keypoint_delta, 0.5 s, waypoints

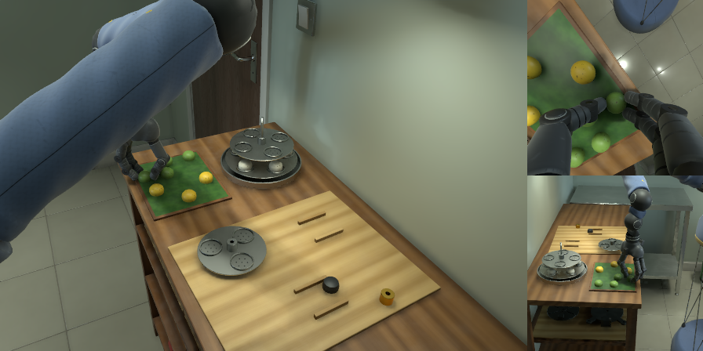R -303 676 979, 1 100 0, -98 1 22, 27, tips 0 -26 176, 15 24 178, -15 23 178. Base. Camera 710, 2 57 82, 100 -3 0

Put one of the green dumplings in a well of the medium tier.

R532459507483500502516499497t500505499i500495499m500496499 B500500500
